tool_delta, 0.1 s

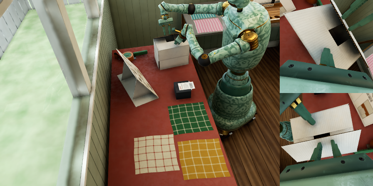R 109 1102 1814, 7 91 -41, -98 -1 -19, 30. L 171 1139 1723, -38 80 46, 55 -21 81, 0. Base. Camera 1353, -8 70 71, 99 11 0

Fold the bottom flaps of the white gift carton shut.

R501501509500500500499 L498501506499499500500 B500500500
